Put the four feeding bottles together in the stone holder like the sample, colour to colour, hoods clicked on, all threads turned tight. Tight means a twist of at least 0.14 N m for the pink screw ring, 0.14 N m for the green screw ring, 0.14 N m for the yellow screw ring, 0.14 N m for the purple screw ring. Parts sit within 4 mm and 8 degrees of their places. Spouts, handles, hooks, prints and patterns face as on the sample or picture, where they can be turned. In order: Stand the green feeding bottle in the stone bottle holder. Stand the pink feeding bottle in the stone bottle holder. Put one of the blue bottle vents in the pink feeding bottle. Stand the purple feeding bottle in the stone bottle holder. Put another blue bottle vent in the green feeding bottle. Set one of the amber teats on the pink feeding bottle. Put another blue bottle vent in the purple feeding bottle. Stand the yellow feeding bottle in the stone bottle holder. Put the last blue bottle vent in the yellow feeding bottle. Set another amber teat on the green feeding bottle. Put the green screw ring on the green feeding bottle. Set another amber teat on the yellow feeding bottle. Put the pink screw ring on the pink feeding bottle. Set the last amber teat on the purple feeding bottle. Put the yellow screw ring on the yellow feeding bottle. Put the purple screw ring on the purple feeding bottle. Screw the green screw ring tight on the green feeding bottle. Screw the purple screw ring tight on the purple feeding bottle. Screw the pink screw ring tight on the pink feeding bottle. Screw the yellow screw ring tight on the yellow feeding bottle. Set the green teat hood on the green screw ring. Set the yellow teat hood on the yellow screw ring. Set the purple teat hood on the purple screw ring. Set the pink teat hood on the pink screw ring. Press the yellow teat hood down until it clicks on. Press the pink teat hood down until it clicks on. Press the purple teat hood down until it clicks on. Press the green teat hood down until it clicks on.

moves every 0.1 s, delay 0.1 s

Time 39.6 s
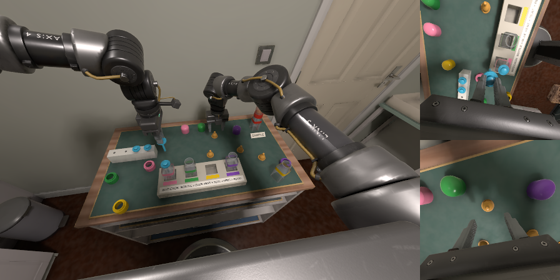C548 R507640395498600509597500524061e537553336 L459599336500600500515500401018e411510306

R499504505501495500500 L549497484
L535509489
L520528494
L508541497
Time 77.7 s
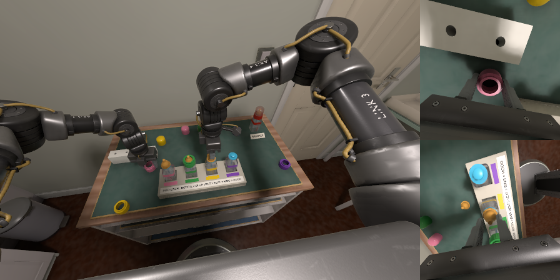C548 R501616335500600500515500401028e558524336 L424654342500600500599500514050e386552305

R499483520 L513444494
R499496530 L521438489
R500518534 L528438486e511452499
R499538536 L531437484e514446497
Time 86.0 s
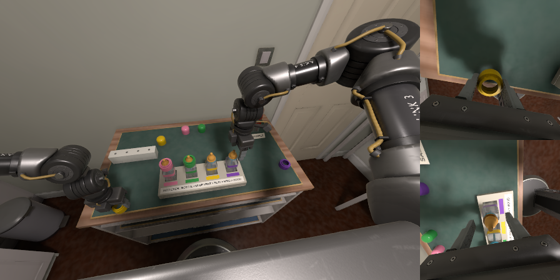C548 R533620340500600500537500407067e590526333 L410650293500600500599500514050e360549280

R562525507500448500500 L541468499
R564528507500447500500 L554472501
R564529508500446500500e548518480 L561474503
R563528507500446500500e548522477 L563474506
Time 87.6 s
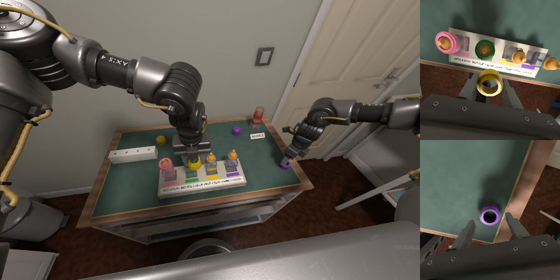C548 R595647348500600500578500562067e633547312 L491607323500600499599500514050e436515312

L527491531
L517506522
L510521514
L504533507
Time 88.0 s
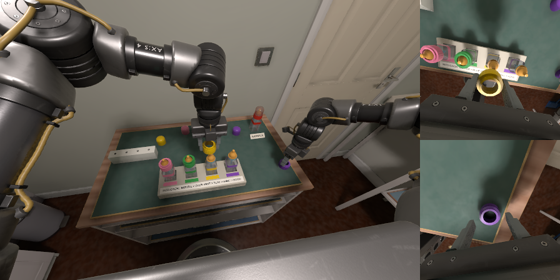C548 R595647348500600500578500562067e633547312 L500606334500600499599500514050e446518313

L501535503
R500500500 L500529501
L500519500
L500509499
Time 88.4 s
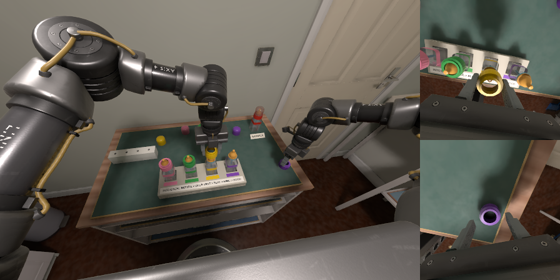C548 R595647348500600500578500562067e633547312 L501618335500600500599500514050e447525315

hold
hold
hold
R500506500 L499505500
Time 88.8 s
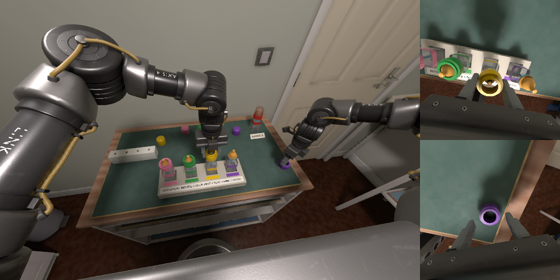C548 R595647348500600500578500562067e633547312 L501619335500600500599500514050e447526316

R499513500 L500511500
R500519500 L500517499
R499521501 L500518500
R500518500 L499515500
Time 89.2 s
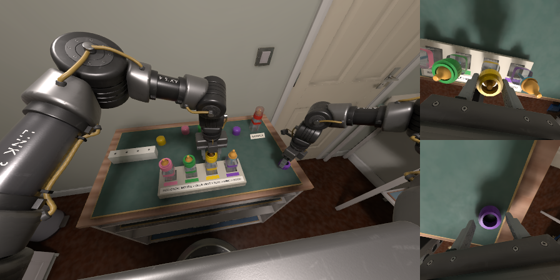C548 R595654348500600499578500562067e632551313 L501625335500600500599500514050e448530317

R499512500 L499509500
L500504500
hold
hold
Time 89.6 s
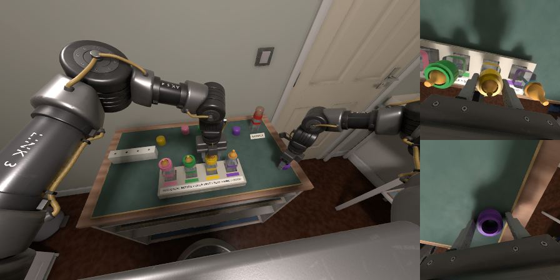C548 R595657349500600500578500562067e631553314 L501627335500600500599500514050e448532317

R500500500
hold
R500500500500500500478 L499501499500500500513
hold
L500501500
hold
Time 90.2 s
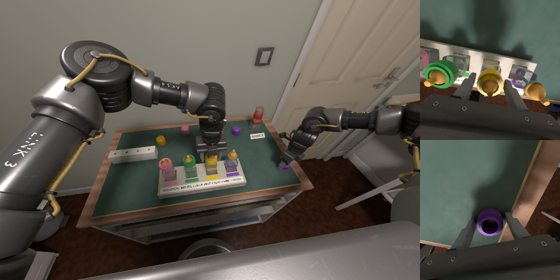C548 R595657349500600500578500562057e631553314 L501627335500600500599500514063e448532317

L500500500
hold
R500496500 L499497500500497500500
R500489500 L500491500500491500500
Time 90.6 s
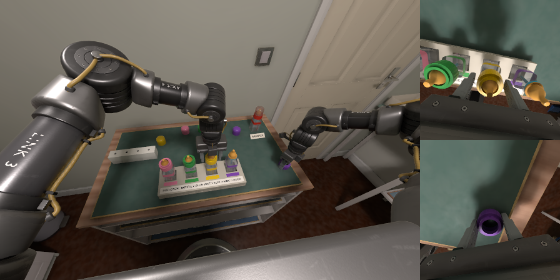C548 R595657348500600500578500562050e631553314 L501627335500600500599500515063e448532317

R498478498500499500500 L500481500500480500500
R495465495500496500500 L499469499500468499500e493484497
R486459488500488500500 L495463498500456499500e489477495
R474460479500476500500 L488464497500448500500e485475494
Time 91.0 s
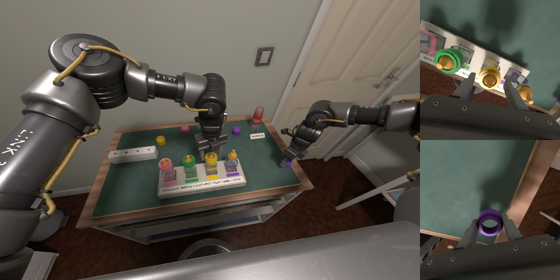C548 R593645347500600500574500567050e633547311 L500617335501600500586499551063e445526316

R461465471500466500500 L480474497500444500500e481478495
R453466469500458500500 L474485496499442500500e475486497
R448466472499455500500 L470496496499441500500e472490498
R445465476499452500500 L469502495499441500500e471497499
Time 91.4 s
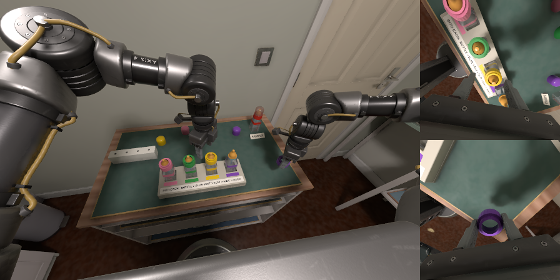C548 R577632336500600501532499595050e629539315 L492610333500600500528500596063e436520315

R442464483499451500500 L470505495500441500500e470504501
R441464489499450500500 L471507495500442500500e472504500
R440464497499450500500 L474513496500442500500e477506500
R440464503499450500500 L480522497500444500500e483515503
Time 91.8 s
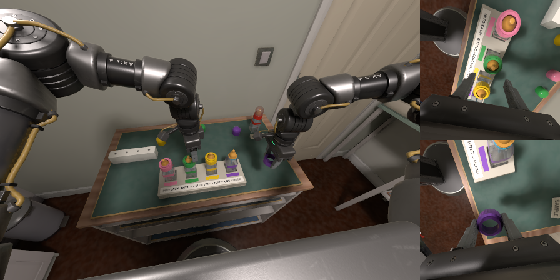C548 R555618331500600500467500595050e611527325 L481613332500600501452500588063e426521314

R443466509500453500500 L489529498500451500500e490526507
R444468515500455500500 L496532499500459500500e496529508
R450474518500460500500 L499528500500469500500e500524506
R458481518500467500500e459481505 L500520500500479500500
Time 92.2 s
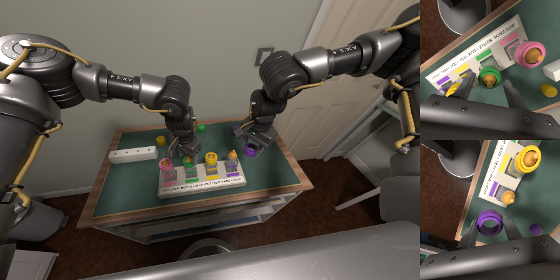C548 R534606335501600500420501560050e591516330 L478624331500600500413500549063e424531317

R469495515500475501500e467484502 L500511500500488500500
R481512510500484501500e476496504
R490528505500491501500e485511508
R497536502
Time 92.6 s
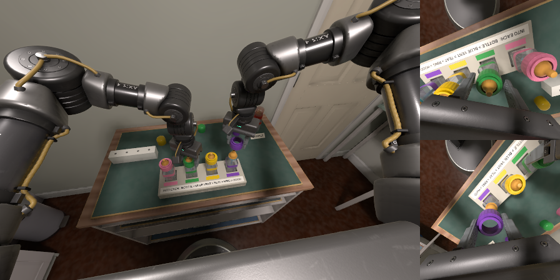C548 R525609339500600500407500538050e581514332 L478627331500600501408500539063e424533317

R500533501
R500524500
R499513500
hold
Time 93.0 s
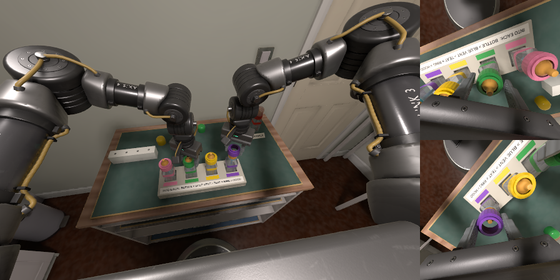C548 R524619339500600500407500537050e579521334 L478627331500600500408500539063e424533317

hold
R501500499
hold
R501501500
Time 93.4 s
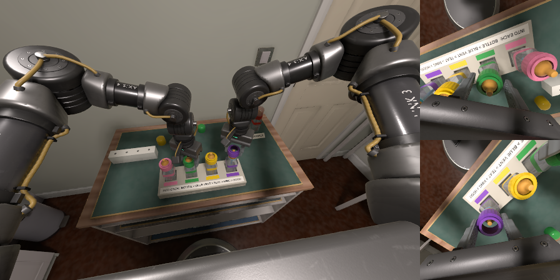C548 R525619339500600500407500537050e579522334 L478627331500600500408500539063e424533317

R500505500
R500511499
R500516499
R500518500
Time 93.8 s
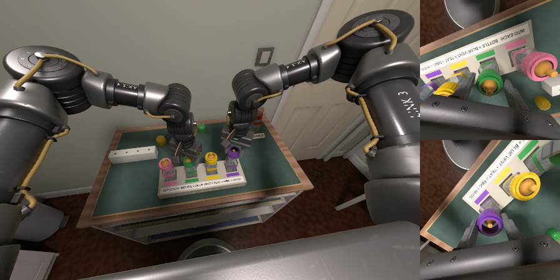C548 R525623339500600500407500537050e579524335 L478627331500600500408500539063e424533317

R500515500
R500510500
hold
hold
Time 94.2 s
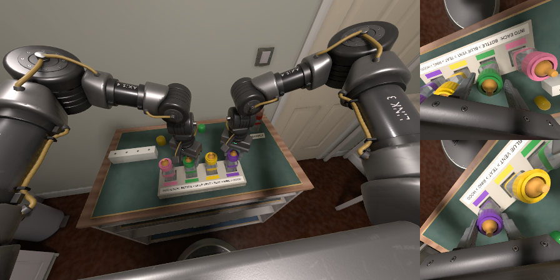C548 R525627339500600500407500537050e578527336 L478627331500600501408500539063e424533317

hold
R500502500500500500500
hold
hold
L500500500500500500482
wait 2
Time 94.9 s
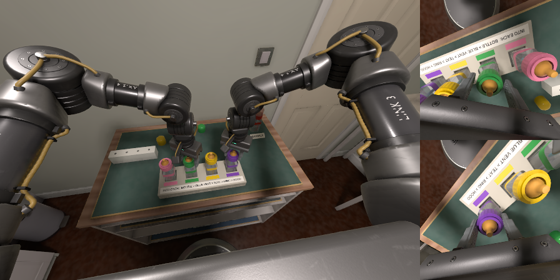C548 R525627339500600500407500537050e578527336 L478627331500600501408500539059e424533317

hold
hold
hold
R500502500500512500500 L500500500500512500500
R500502500500533500500 L500500500500534500500
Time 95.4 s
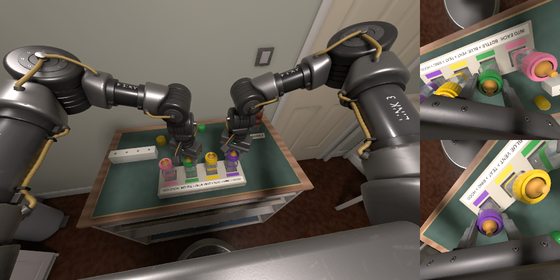C548 R525627339500600500407500538050e578528337 L478627331500600501408500540050e424533317

R500502500500551500500 L500500500500553500500
R500502500500559500500e502507501 L501500501500561500500e504488498
R500502500500561500500 L501500501500562500500
R500502500500562500500 L501500500500562500500
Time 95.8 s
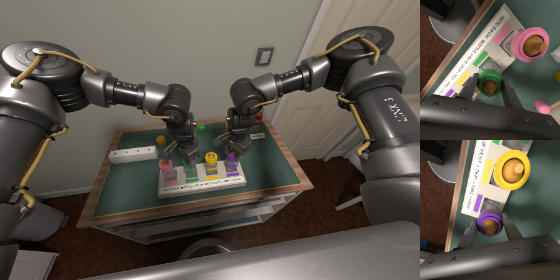C548 R525627339501600500449500586050e578530337 L478627331500600500453500588050e425529317

R500502500500562501500 L500500500500563500500e505487497
R500502500500561501500 L500500500500562500500
R500502500500561501500e503506501 L500500500500563500500
R500502500500561500500 L500500500500563500500
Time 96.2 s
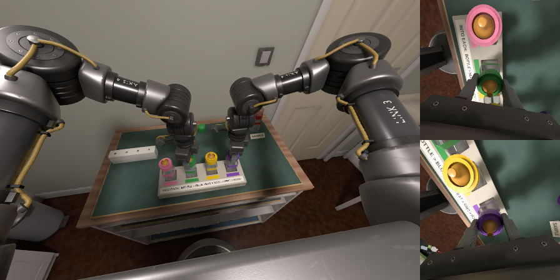C548 R525627339500600500526500597050e580532337 L478627331500600500533500594050e427525316

R500502500500562500500 L500500500500563500500
R500502500500562500500e501500500 L500500500500562500500e509487496
R500502500500561501500e501496499 L500500500500562500500
R500502500500561500500 L500500500500562500500
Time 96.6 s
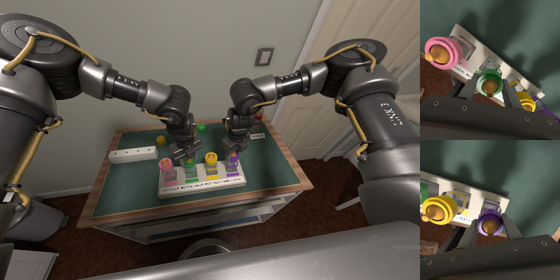C548 R525627339500600500588500548050e580533337 L478627331501600500592500540050e430520314

R500502500500561500500 L500500500500563500500
R500502500500562500500e502507501 L500500500500563500500
R500502500500561500500e501501500 L500500500500562500500e506494498
R500502500500561500500e497494499 L500500500501562500500
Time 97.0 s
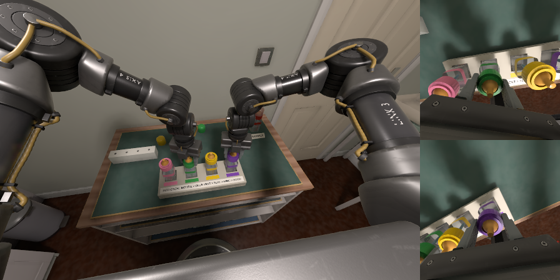C548 R525627339500600500595500470050e580534337 L478627331500600499591499459050e433517313

R500502500500561500500 L499500500501562500500e502499499
R500502500500561500500 L499500501500562500500e499501500
R500502500500562500500 L500500501500563500500
R500502500500561500500e501505501 L500500501500562500500e500501501
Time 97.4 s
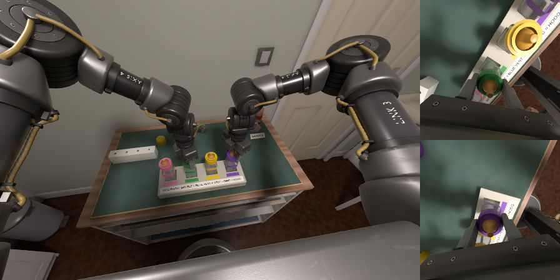C548 R525627339500600500545500411050e581534338 L478627331500600499532499405050e434516313

R500502500500561500500e498496500 L500500501501562500500
R500502500500561500500 L500500501501562500500e498502501
R499502500500561500500 L500500501501562500500
R500502501500562500500e502506501 L500500501501563500500
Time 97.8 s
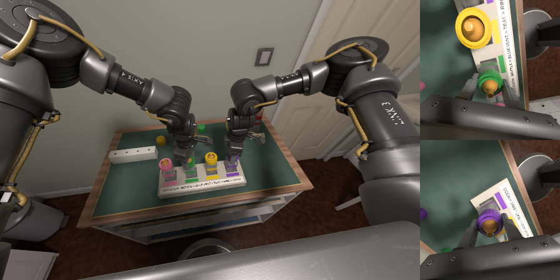C548 R525627339500600500468500405050e580534338 L478627331500600500452499412050e434517313

R500502501500557500500 L500500501500558500500
R500502501500548500500 L500500501501549500500
R500502500500533500500 L500500501501534500500
R500502501500517500500
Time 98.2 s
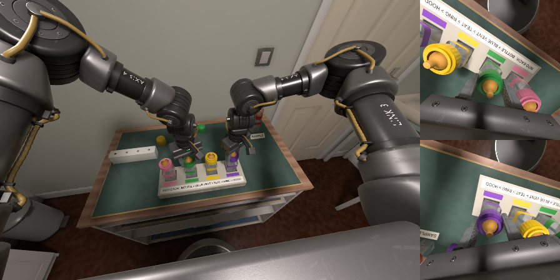C548 R524628339500600500415500448050e581536338 L478628331499600500406499466050e437514312

L500500501500505500500
hold
hold
R500500500
